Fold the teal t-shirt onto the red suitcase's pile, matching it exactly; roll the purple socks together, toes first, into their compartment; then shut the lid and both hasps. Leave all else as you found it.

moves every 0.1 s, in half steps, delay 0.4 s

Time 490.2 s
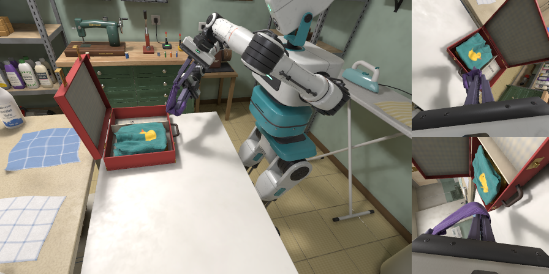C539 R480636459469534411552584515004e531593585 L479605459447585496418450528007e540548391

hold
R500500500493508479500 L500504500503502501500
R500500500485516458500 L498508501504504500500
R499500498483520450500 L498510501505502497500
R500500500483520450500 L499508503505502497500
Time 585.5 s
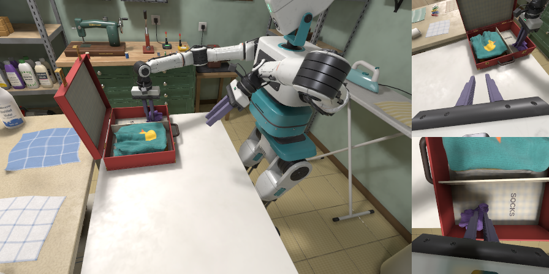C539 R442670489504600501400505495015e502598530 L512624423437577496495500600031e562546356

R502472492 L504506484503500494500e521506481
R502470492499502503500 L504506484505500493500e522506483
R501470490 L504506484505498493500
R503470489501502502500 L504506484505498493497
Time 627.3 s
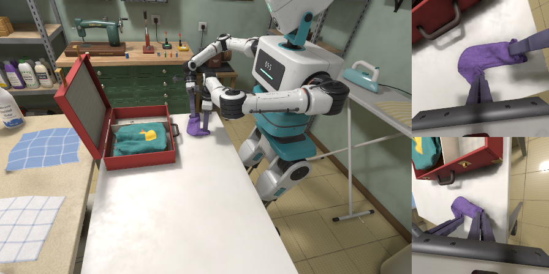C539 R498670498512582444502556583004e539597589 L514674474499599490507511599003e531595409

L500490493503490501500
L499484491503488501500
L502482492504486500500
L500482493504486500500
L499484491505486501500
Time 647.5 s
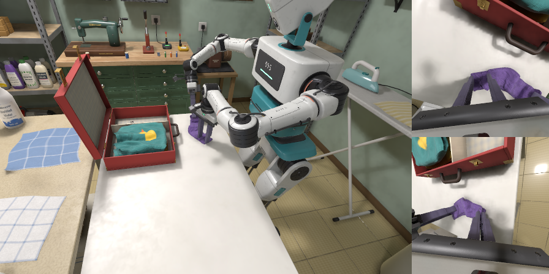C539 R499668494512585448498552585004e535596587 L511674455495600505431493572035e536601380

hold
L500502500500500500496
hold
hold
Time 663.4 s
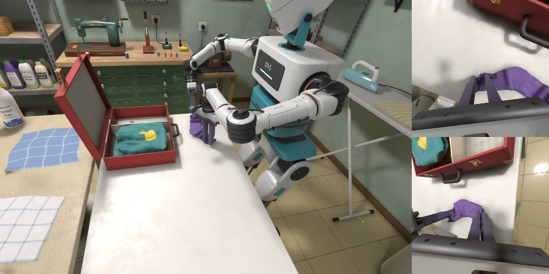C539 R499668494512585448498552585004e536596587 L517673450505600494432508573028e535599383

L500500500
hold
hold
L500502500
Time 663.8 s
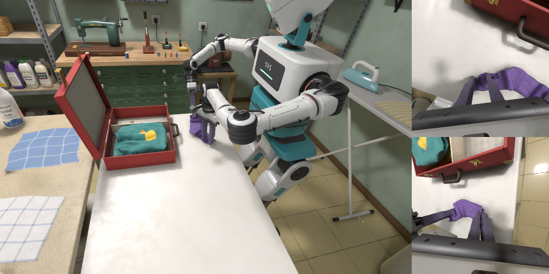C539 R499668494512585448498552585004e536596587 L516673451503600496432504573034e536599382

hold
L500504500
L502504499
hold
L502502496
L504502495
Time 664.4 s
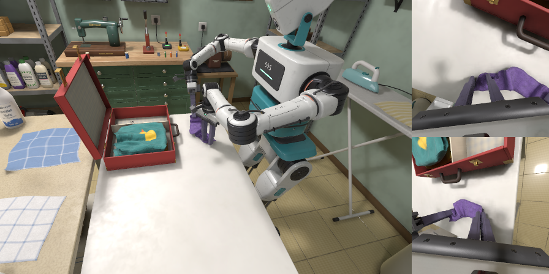C539 R499668494512585448498552585004e536596587 L516674451502600496432504573034e536599382

L504500495
L507500496
L506502494
L508502493
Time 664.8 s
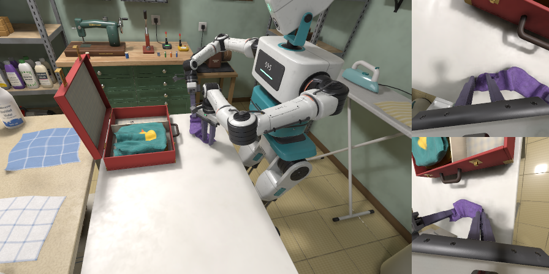C539 R499668494512585448498552585004e536596587 L517674451502600496432504573034e536599382

L509500492
L509502492
L509502492
L513500490
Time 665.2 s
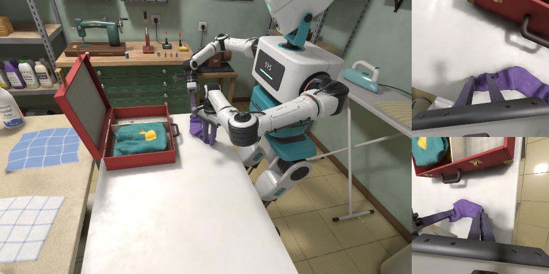C539 R499668494512585448498552585004e536596587 L518674450502600497432504573034e536599380

L515500489
L512502489
L513502490
hold
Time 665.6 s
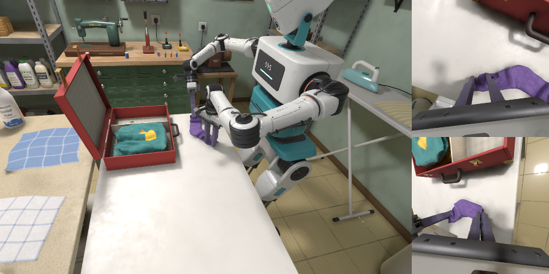C539 R499668494512585448498552585004e536596587 L520674448502600497432504573034e537599378

L503500498
hold
hold
hold
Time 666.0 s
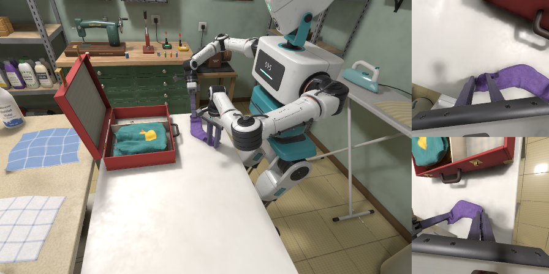C539 R499668494512585448498552585004e536596587 L523674446502600497432504573034e538599376

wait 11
L502496499504500502503
L503492501506498506507
L503492501506498506500
L502494503507500505500
L504498502507500505500
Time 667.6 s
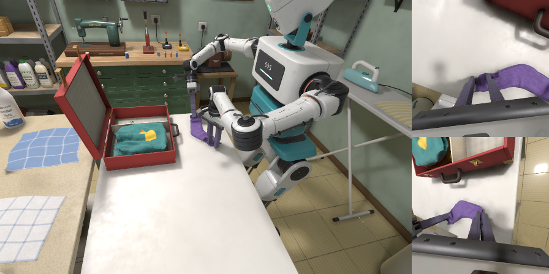C539 R499668494512585448498552585004e536596587 L523674446502600497432504573034e538599376

L506502503506498506500
L505504504506498506500
L504506502506500506500
L503508501
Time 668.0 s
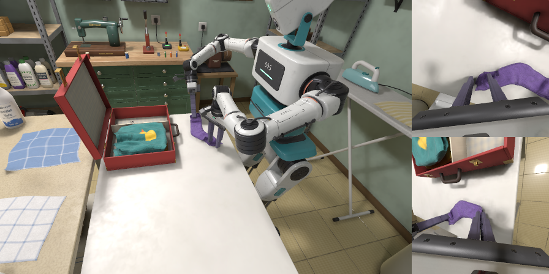C539 R499668494512585448498552585004e536596587 L524672446498600502432497573041e540599372

L501508502
L498506501
L500506500500500500497
L500504500
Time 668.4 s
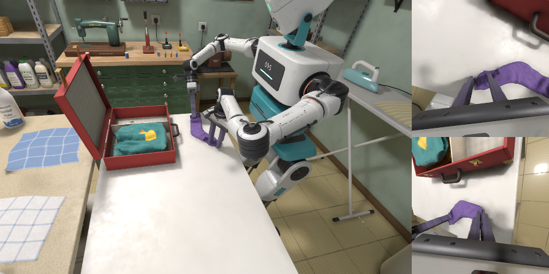C539 R499668494512585448498552585004e536596587 L525673447493600506431491572041e542601369

L498500501502500499496
L498500504
L498500504500500500496
L498500504
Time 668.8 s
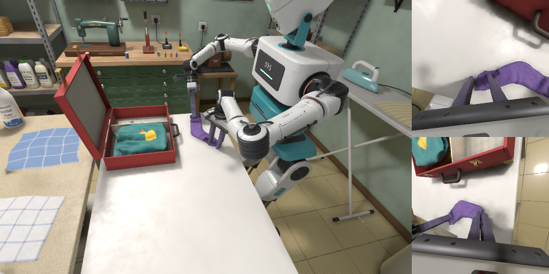C539 R499668494512585448498552585004e536596587 L525675447493600506431491572041e542601369

L495500503500500500496
L495500503
L498500504500500500496
L498500504
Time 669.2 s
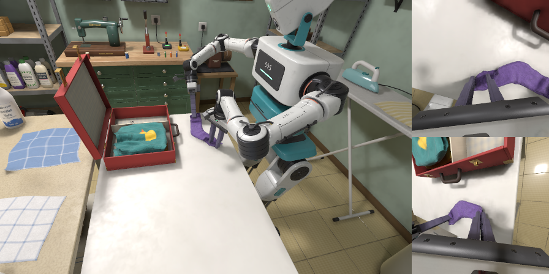C539 R499668494512585448498552585004e536596587 L524674448493600507431491572033e542602369

L498500504500500500496
L498500504
L497500502500500500496
L497500502
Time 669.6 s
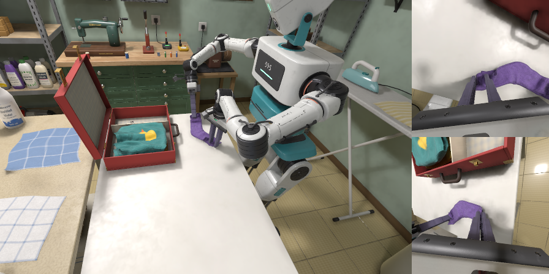C539 R499668494512585448498552585004e535596587 L523674448493600507431491572025e541602370

L498502504500500500496
L498502504
L497500502500500500497
L495500503
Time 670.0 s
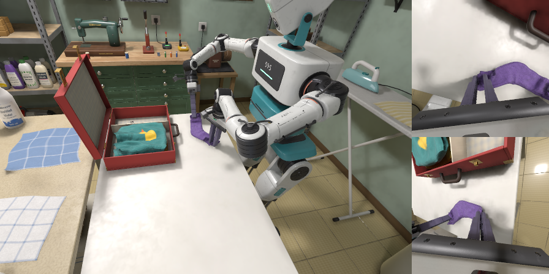C539 R499668494512585448498552585004e535596587 L523674449494600507431491572017e541602371

L496500505498500501497
L498500504
L498502504500500500497
hold
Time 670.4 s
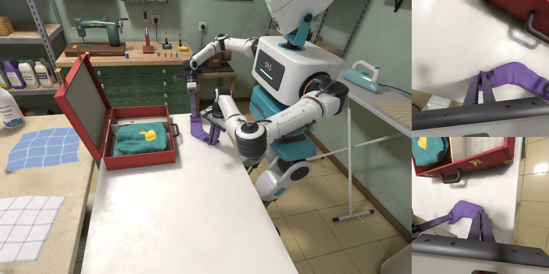C539 R499668494512585448498552585004e536596587 L522674450494600507431491572011e541602371

L498500504
hold
hold
L499502498500500500506
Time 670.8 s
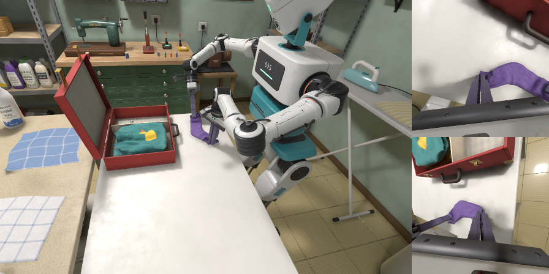C539 R499668494512585448498552585004e535596587 L521674451493600506431491572004e540602373

hold
hold
L500500500
hold
hold
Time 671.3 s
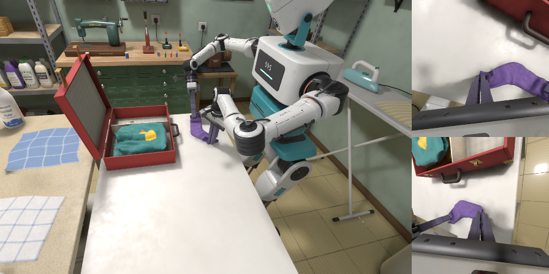C539 R499668494512585448498552585004e536596587 L521674451493600507431491572004e540602373

hold
L500494500499500498500
L500488500496500498500
L500486500496500498500
L498484501498500497500e493484508
L498484501497502495500
L501486502495502496500
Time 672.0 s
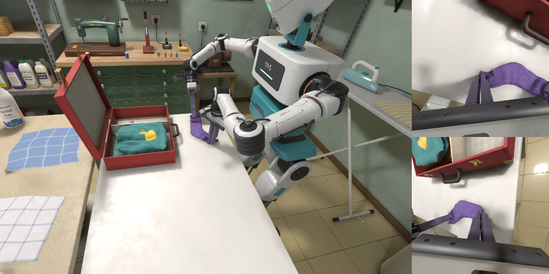C539 R499668494512585448498552585004e536596587 L521673451494600506431492572005e540601373

L499488503495500496500
L497488502495500496500
L498488504495500496500
L496488505495500496500
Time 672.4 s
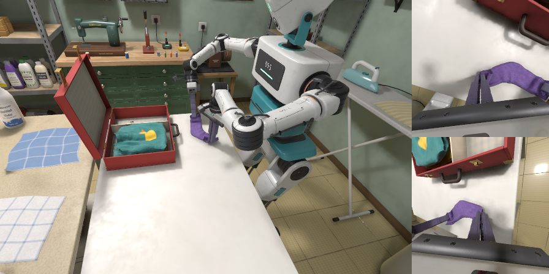C539 R499668494512585448498552585004e535596587 L521670451497600503432496573005e538598375

L494488506495502496500
L492488507495502496500
L492488507495500496500
L492490507495500496500
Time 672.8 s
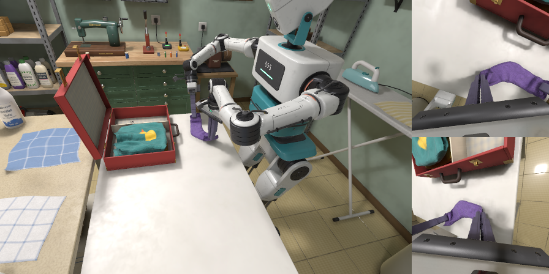C539 R499668494512585448498552585004e535596587 L520667452500600500431500573005e537597378

L496494505
hold
hold
hold
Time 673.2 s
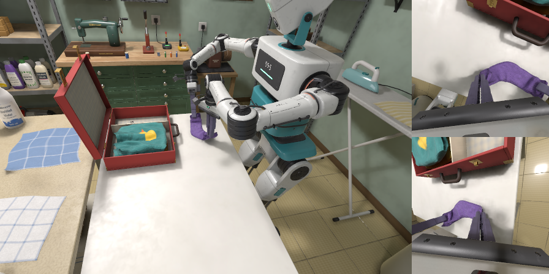C539 R499668494512585448498552585004e535596587 L519665453504600496432505573005e535595382

hold
L494500506499502498500
L489500513495504496500
L487498514495504496500
L487498514496504498500
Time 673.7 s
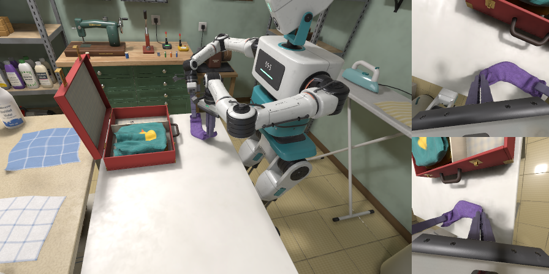C539 R499668494512585448498552585004e535596587 L519664453504600495432506573005e534594384

L489500513496504498500
L491500512496504498500
L491500512496504498500
L488500511495502496500
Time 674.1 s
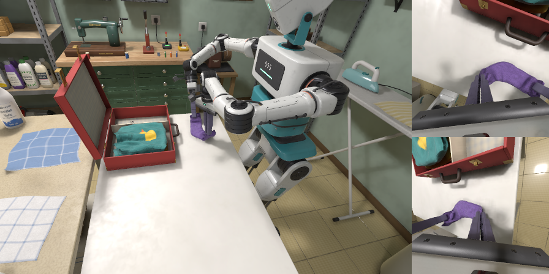C539 R499668494512585448498552585004e535596587 L516664456507599493434510575005e533594388

L488502511495502496500
L491504512495502496500
L491506512496500498500
L491508512496500498500
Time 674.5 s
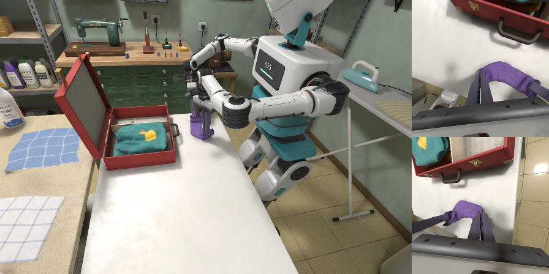C539 R499668494512585448498552585004e535596587 L514664459509599489437514576005e532593394

L493510508495500496500
L496512505495500496500
L498510504
L498510501499502498500
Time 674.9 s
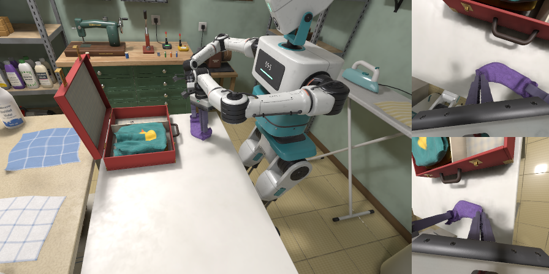C539 R499668494512585448498552585004e535596587 L512665461512598486437518576005e531593400

L500510500
L500510500499500498500
L500508500
L500508500497500499500
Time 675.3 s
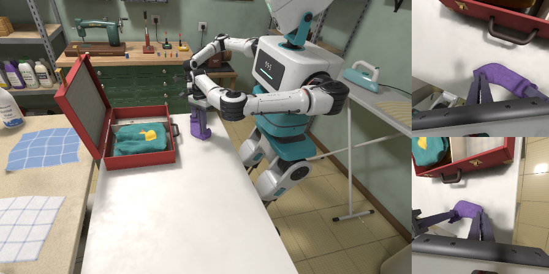C539 R499668494512585448498552585004e535596587 L511667462514598483438522575004e531594405

L500510500
L500510500
hold
hold
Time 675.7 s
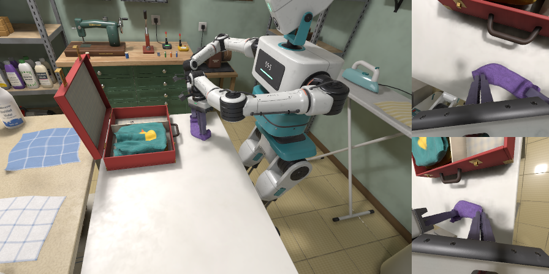C539 R499668494512585448498552585004e535596587 L511669462516597483439523576004e531595406

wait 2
L498500501500500500510
L498502501503500501509
L498502504504500502500
L496502505505500504512
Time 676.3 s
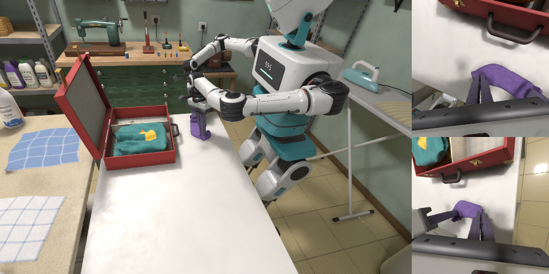C539 R499668494512585448498552585004e535596587 L511671462516597482439524575004e531596406

L496502505
L498500504504498502510
L498500504505498504500
L496500505505500504505
L496500505505500504500
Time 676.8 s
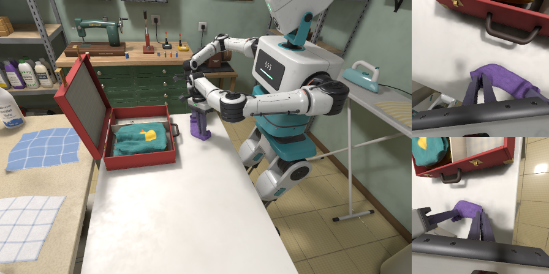C539 R499668494512585448498552585004e535596587 L510671463514598484438521576014e531596405

L496500505505500504504
L496502505505500504500
hold
L498500501501500502500
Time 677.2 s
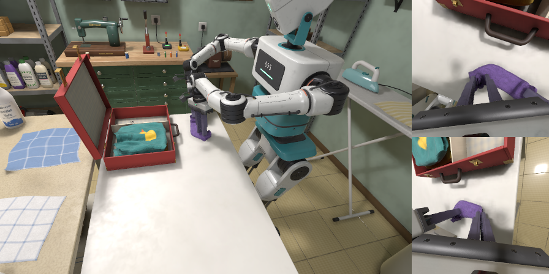C539 R499668494512585448498552585004e535596587 L510671464512599487437517576029e531596404

L500500500501500502500
L500500500
hold
hold
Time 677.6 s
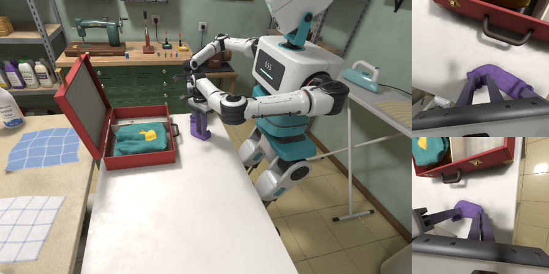C539 R499668494512585448498552585004e535596587 L509671465509599490437513576033e531597402

L499498503
L497496506501500502500
L495496507
L498498508503500501500
L496500509503500501500
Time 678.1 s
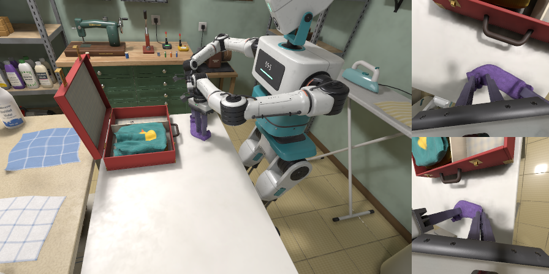C539 R499668494512585448498552585004e535596587 L509671465508599491437512577033e531596402

L496500509502500503500
L495502512
L494502513501500502500
L494502513503500501500
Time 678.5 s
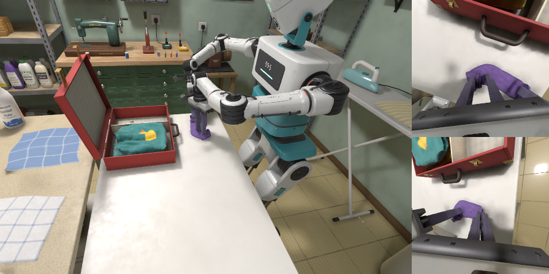C539 R499668494512585448498552585004e535596587 L508670466507599492437511577033e531596403

L494502510
L495502507503500501500
L497500506
L498496504502500503500
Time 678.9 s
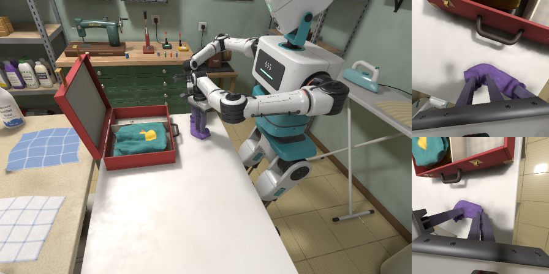C539 R499668494512585448498552585004e535596587 L507671469506600493437509577033e531596404

L497492502502500503500
L496486500
L496482500503500501500
L498478501504500502500
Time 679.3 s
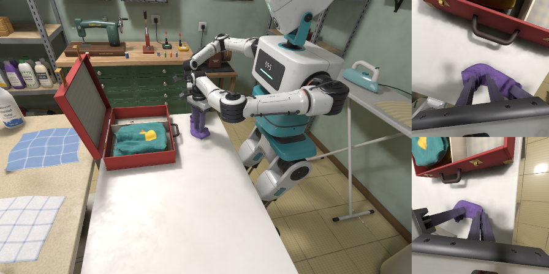C539 R499668494512585448498552585004e535596587 L506671471505600494436508577033e531597405

L498476501
L500484500
hold
hold
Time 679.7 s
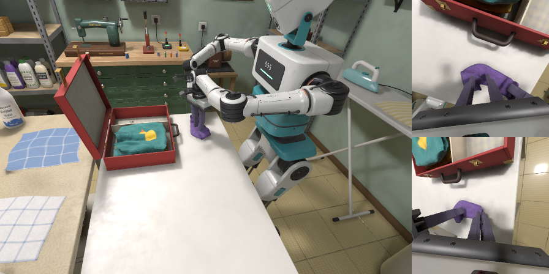C539 R499668494512585448498552585004e535596587 L505668471504600496436505577033e531595404

hold
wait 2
L501510502
L502520503
L503524505
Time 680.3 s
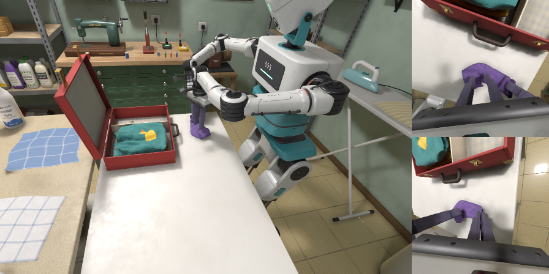C539 R499668494512585448498552585004e535596587 L505665471503600497436504577033e531594403

L503522505
L502518503
L501516502497500499500
L503512501
